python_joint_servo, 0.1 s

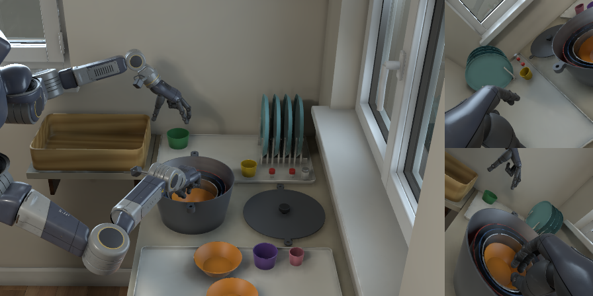R joints 13 67 -83 75 71 -37 -7, 537 140 129, 12 26 -96, 41 86 29, 5, tips 14 39 123, 23 59 125, 6 58 124, -10 43 56, -22 42 50. L joints 82 77 -74 76 86 -67 -21, 503 501 191, -1 0 -100, -99 17 1, 96, tips 15 10 124, 24 -104 125, 6 -104 125, -10 -40 66, -22 -39 59. Torso joints 585. Base. Camera 503 -1396 1206, 8 85 -51, 100 -9 1
right.servo_j([0.222, 1.164, -1.442, 1.307, 1.236, -0.644, -0.114])
right.gripper.move(0.005)
right.move_thumb(0.014, 0.039, 0.123)
right.move_index(0.023, 0.059, 0.125)
right.move_middle(0.006, 0.058, 0.124)
right.move_ring(-0.010, 0.043, 0.056)
right.move_little(-0.022, 0.042, 0.050)
left.servo_j([1.434, 1.347, -1.293, 1.320, 1.504, -1.172, -0.372])
left.gripper.move(0.096)
left.move_thumb(0.015, 0.010, 0.124)
left.move_index(0.024, -0.104, 0.125)
left.move_middle(0.006, -0.104, 0.125)
left.move_ring(-0.010, -0.040, 0.066)
left.move_little(-0.022, -0.039, 0.059)
torso.move(0.585)
base.move(0.000, 0.000, 0.000)

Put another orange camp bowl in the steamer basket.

right.servo_j([0.206, 1.218, -1.417, 1.320, 1.252, -0.686, -0.077])
right.gripper.move(0.006)
right.move_thumb(0.015, 0.037, 0.123)
right.move_index(0.023, 0.058, 0.125)
right.move_middle(0.006, 0.059, 0.124)
right.move_ring(-0.010, 0.042, 0.060)
right.move_little(-0.021, 0.039, 0.053)
left.servo_j([1.434, 1.346, -1.294, 1.320, 1.504, -1.171, -0.373])
